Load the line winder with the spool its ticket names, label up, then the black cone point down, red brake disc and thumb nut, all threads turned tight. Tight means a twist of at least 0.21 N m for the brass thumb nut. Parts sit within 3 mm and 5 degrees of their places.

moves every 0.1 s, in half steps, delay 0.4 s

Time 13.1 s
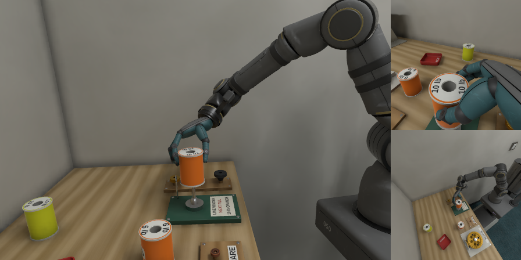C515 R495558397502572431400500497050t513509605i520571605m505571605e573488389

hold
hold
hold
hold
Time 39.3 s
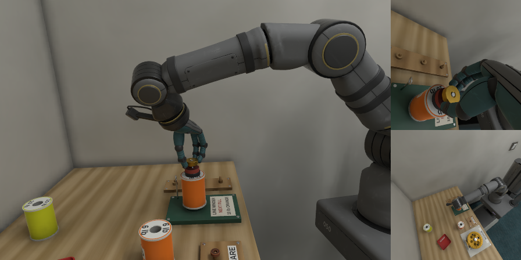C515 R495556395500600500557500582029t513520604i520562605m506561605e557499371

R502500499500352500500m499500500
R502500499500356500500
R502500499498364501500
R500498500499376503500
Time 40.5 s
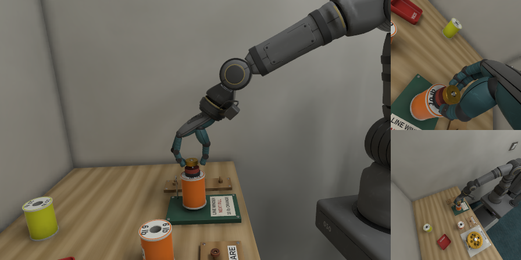C515 R496557395502600500400502508033t513517604i520562605m505563605e593482380

R496498500497352503500
R496498500497350503500
R498500501496350502500
R501500502497350499500
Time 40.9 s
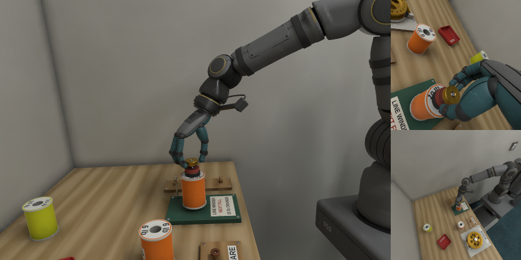C515 R496556396502600501414502450033t513517604i520562605m505562605e585483382

R503500501497350499500
R503500501497378499500
R501500502497420499500
hold
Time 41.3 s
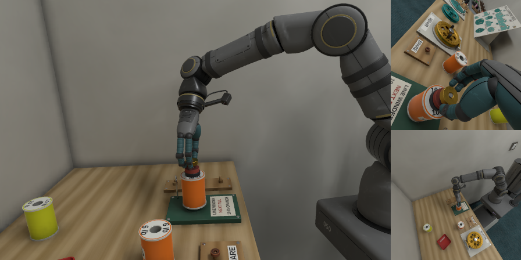C515 R495556396500600501475501403033t513517604i520562605m505562605e568491386

R500498500
hold
hold
hold
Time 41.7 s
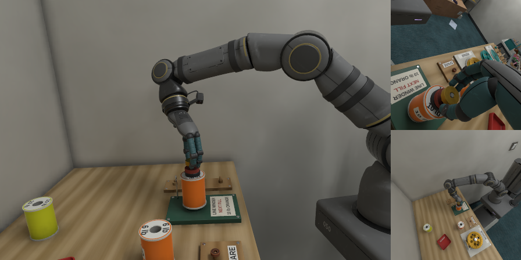C515 R495556396500600500536500407033t513517604i520562605m505562605e555501390

R500500500500502500500t500504500i500495500m500495500
R500500500500504500500
R500500500500506500500i500495500m500495500
R500500500500512500500t500499500i500499500m500500499
R500500500500530500500t501513497i499494498m500494498
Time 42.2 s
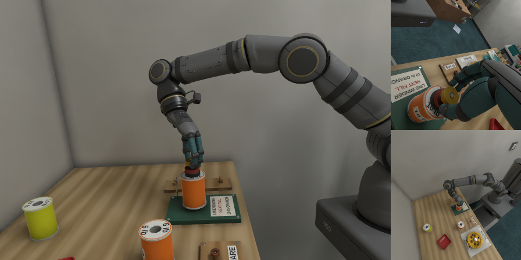C515 R495556396500600500539500408033t513517604i520562605m505562605e554503390

R500500500500552500500t503527490i498487496m499488495
R500500500500584500500t504535484i498483494m499484493
R500498500500612500500t503530487i498485495m499486494
R500498500500634500500t502523492i499488497m500489496
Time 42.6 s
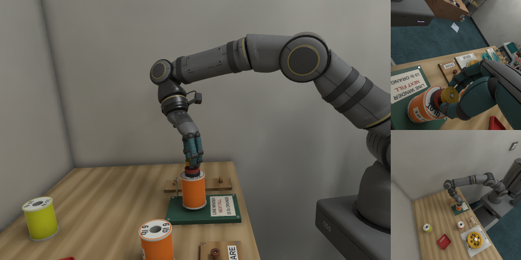C515 R495556396500600500536500407027t513519604i520558605m505558605e554502390

R499498498500644500500t502520494i498489497m500490497
R500498500500646500500t502519494i498490497m501491497
R500498500500646500500t502518494i498491497
R500500500500644500500t502518495i498492498m500492498
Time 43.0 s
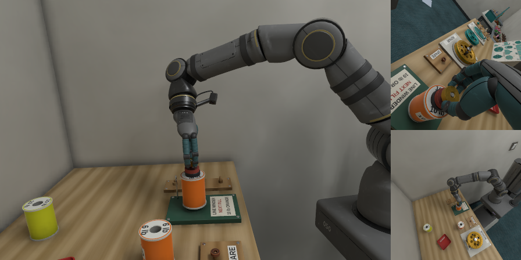C515 R495556396500600500493500400022t513523603i520557605m504557604e561496389

R503500501500640500500t502515496i499494498m500494498
R503500501501626502500t503514497i499494499
R500500500501614502500t503512497i499494499m500494498
R500500500501602502500t503512497i498492498m500492497
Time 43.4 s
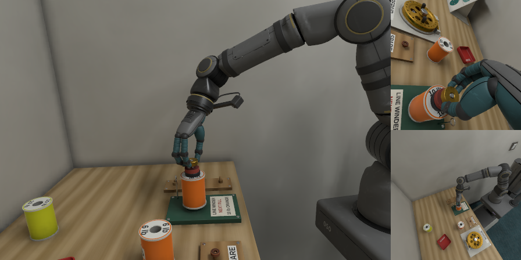C515 R495556396501600500425501434022t512521604i520556605m506557604e577486384

R497500499501596502500
R497500499503596501500t503513496i498490497m500490497
R497500499503598501500t503515496
R497500499504608500500t503516495i498489497m500489497
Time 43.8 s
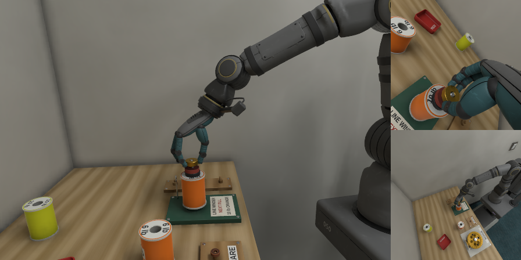C515 R496556396501600500400501495023t512523604i521558605m505559605e591482381

R498500501504624500500t504517494m499488496
R496498502504638500500
R496498502504646500500
R496498502504648500500i498488497e393536460
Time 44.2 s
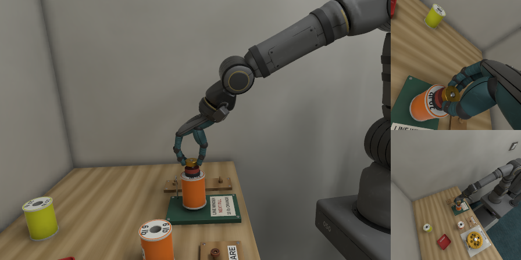C515 R495556395501600498411502545023t512523604i520558605m505559605e593482380

R498500501504648498500
R498500501504648498500i499490497m501491497
R500500500504648498500
R500500500503648497500t502517495m501492497
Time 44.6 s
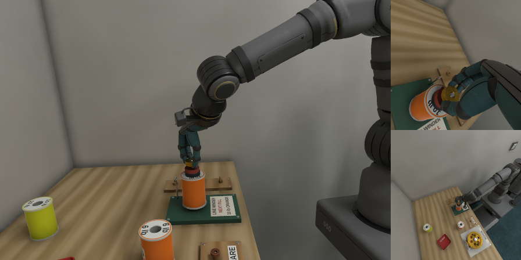C515 R495556395500600498461502592022t513523604i520557605m504557605e584484377

R498500501501646497500
R497500499501616497500t502516496i498492498m500493498
R499500498501574497500t502515496
hold
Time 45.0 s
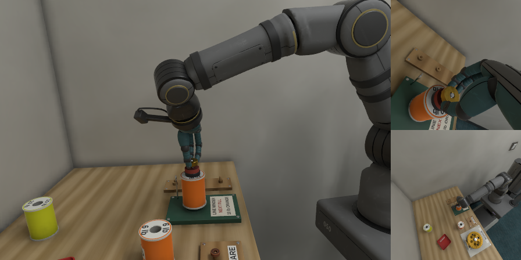C515 R495556396499600499537501593022t513522604i521556605m505557605e567491371

R500500500t502514496i498492498
Rt502513497
hold
Ri499493498m500493498
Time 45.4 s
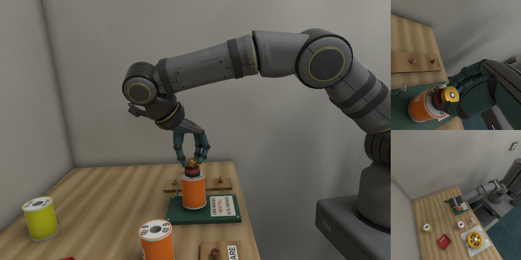C515 R495556395500600500583500556023t513522604i520557605m506558605e553503372

R500500500500498500500t501506498i500497499m500497499
R500500500500494500500t500500499i500501500m500501500
R500500500500476500500t500499500
R500500500500454500500t500499500i500502500m500502500
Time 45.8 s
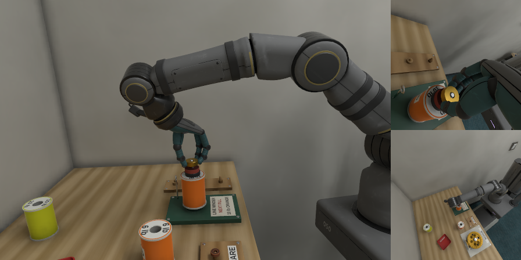C515 R495556396500600500584500554023t513522604i520557605m506557605e552504372

R500498500500420500500t500498500i500502500m500502500
R500498500500392500500t500497500i500503500m500503500
R500498500500370500500
R502498499500358500500
R502500499500354500500
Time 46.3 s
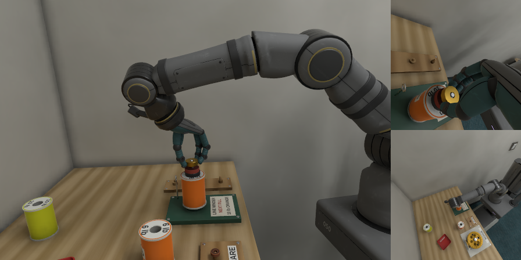C515 R495556395500600500579500562027t513520604i520559605m506559605e553502371

R502500499500352500500
R502500499500352500500t499499500
R502500499500352500500
R502500499500360500500
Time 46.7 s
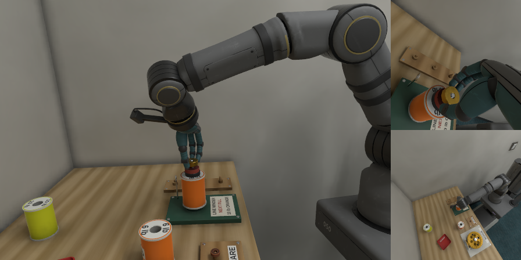C515 R495556396500600500529500596032t513517604i520562605m506562605e566492370

R500500500500368500500
R500498500500380500500
R499498503501390502500
R497496503501398502500
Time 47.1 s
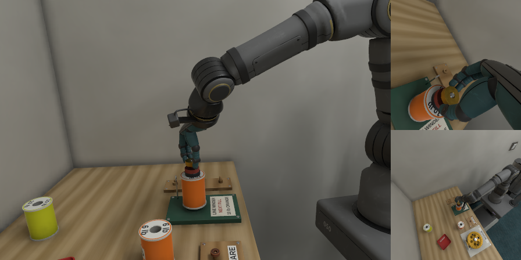C515 R495556395501600500453501588033t513517604i520562605m506562605e584484376

R498498505501400502500
R497498503499398503500
R495498502499392503500
R494496501498384505500
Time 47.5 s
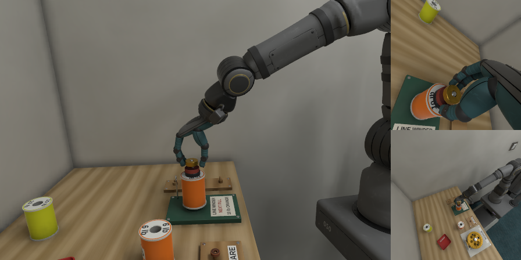C515 R496557395502600499408502540034t512516604i520562605m506563605e593482380

R494496501498372505500
R496496500497360503500
R496496500497354503500
R497498499496352502500
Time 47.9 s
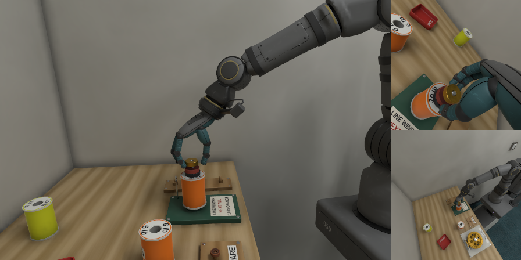C515 R496557396503600500401503488034t512516604i520562605m506563605e591482381

R498500501498352501500
R501500502497352499500
R500502500497352499500
R500500500497372499500
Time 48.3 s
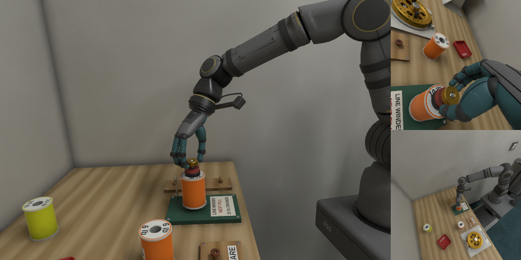C515 R495556396501600501432501427034t512516604i520562605m506562605e577486383

R500500500497414499500
hold
hold
R501498502500494500500
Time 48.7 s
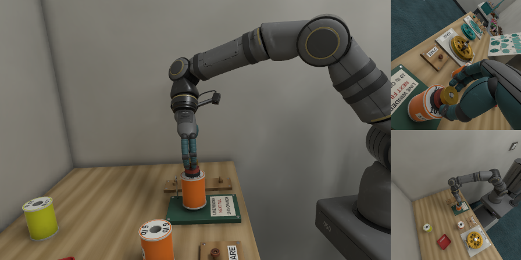C515 R495556396500600501504501400034t512516604i520562605m506562605e560497388

hold
hold
hold
R500500500500502500500t500504500i500495500m500495500
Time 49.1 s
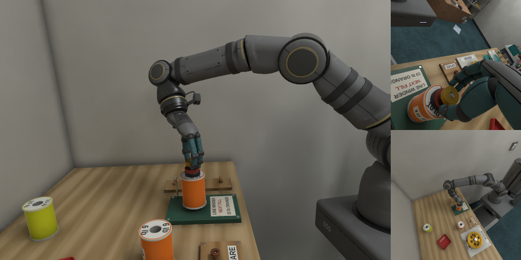C515 R495556396500600500540500408034t512516604i520562605m506562605e554503390

R500500500500504500500
R500500500500506500500i500495500m500495500
R500500500500512500500t500503501i500497500m500496500
R500500500500530500500t500499501i500499500m500499500
R500500500500552500500t501513497i499493498m500493497
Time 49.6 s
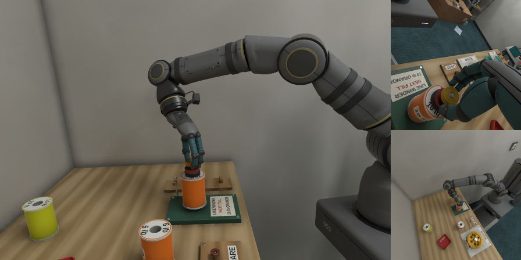C515 R495556396500600500541500409032t512517604i520561605m505562605e553503390

R501500502500586500500t503526491i498487496m499488495
R500498500500614500500t503528489i498486495m499487494
R500498500500634500500t503525491i498486496m499487495
R500498500500644500500t503521493i498487497m500488496
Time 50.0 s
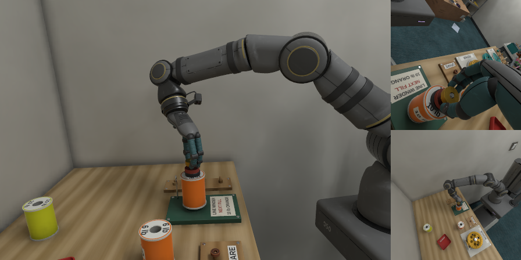C515 R495556396500600500535500406026t512519605i520558606m506558606e554502390

R500498500500646500500t502519494i498489497m500490497
R500498500500648500500t502516495i498491498m500492498
R501498502500646500500t502512497i499493498m500494498
R503500501502644499500t502508498i499496499m500496499
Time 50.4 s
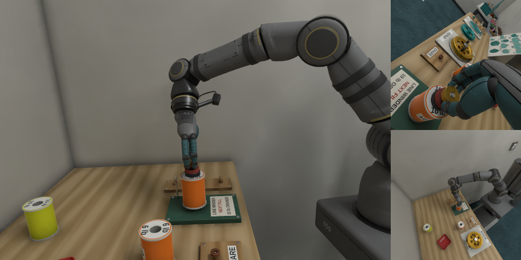C515 R495557396500600500484500401022t512522604i521556605m505556605e564494388

R503500501501630502500t502506499i499497499m500497499
R502500499501614502500t502504499
R500500500502600504500t502505499i499494499m500495498
R499498498501594502500t502509498i499491498m500492497
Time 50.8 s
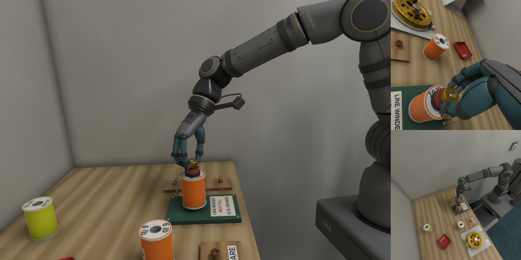C515 R495557396501600500419501441023t512521604i520556605m505556605e581485383

R499498498503594501500t502512497i498489498m500490497
R497500499503596501500t502514496i498489497m500490497
R498500501503606501500
R498498501504622500500t502512497
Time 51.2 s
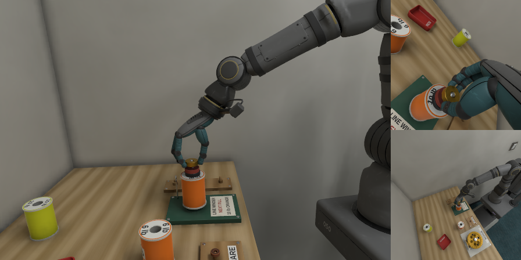C515 R495557396501600499400501502024t513522604i520558606m505558606e592482381

R498498501504636500500t502511497i498490497
R498498501504646500500m500491497
R498498501504648500500
R498498501504650498500i499492498
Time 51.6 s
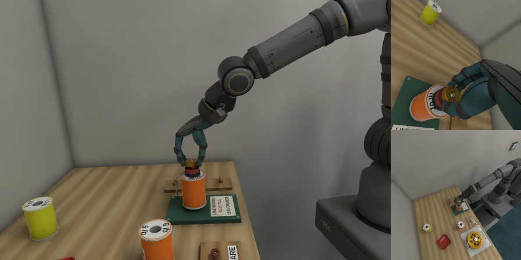C515 R495557395501600498413502550023t512523604i520557606m505558606e592482379

R500498500504650498500i499492498
R500498500503650497500t502513497
R499498498501648497500
R497500499501648497500
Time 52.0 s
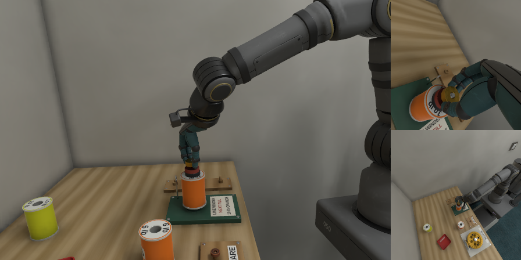C515 R495557396500600498469501595023t512521604i520557605m505557605e580485375

R499500498501620497500
R499500498501578497500
hold
Rt502511497m500493498
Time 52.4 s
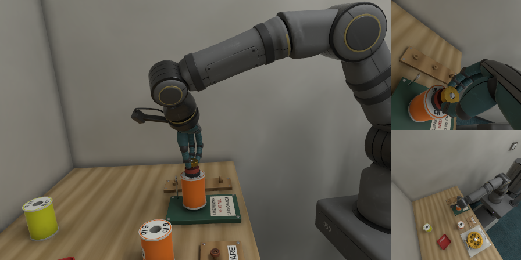C515 R495557396500600499546501589023t512521604i520556605m506556605e562494371

Rm500494498
R498498501500500500500i498493498
hold
hold
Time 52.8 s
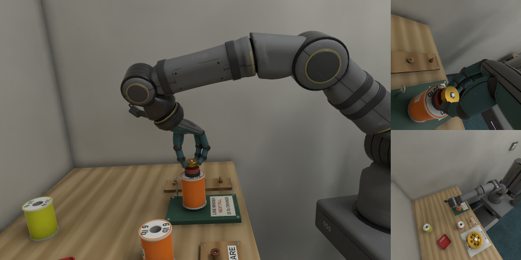C515 R495557396500600500584500554023t513521604i521557605m506557605e552504372

R500498500500496500500t501505499i500496499m500497499
R500498500500494500500t500499500i501500500m500499500
R500498500500478500500i500501500m500501500
R498500501500456500500t500498500i500502500m500502500
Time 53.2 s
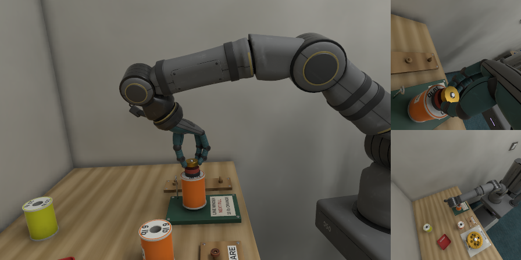C515 R495557396500600500585500552023t513521604i520557605m506557605e551504373

R498500501500424500500t500498500i500502500m500502500
R500500500500392500500t500496500i500503500m500503500
R500498500500370500500t500497500m500503500
R502498499500358500500t500499500i500502500
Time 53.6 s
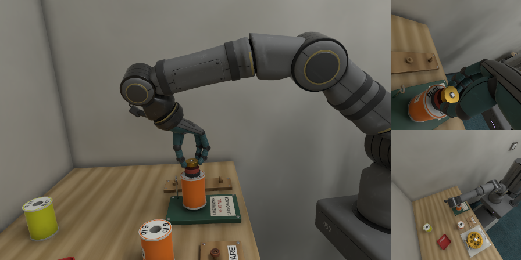C515 R495557395500600500584500555026t513520604i521558606m506558606e552504372

R502498499500354500500
R502500499500352500500
R502500499500352500500m500500499
R502500499500350500500t500499500i499500499
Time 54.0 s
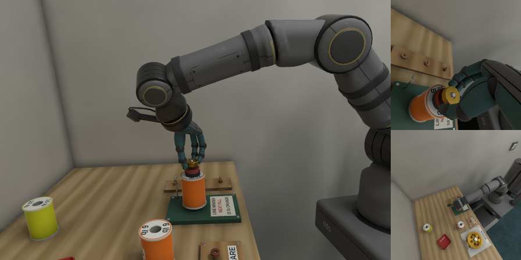C515 R495557396500600500550500587032t513517604i521561606m506561606e561495370

R502500499500358500500i499500500
R502500499500368500500
R500498500500378500500
R499498503501388502500
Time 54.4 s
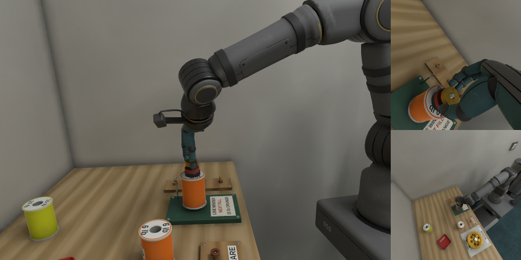C515 R495557396500600500474500597033t513517604i521562606m506562606e579485374

R497498503501396502500
R498498505502400504500
R498498505501398502500
R495496504499392503500
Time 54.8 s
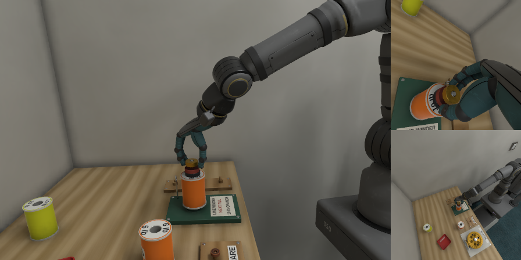C515 R496557395502600499416502555033t513516604i520562606m506562605e592482379

R494496501497384503500
R493496499497372503500
R495496498497362503500
R496496500497354503500
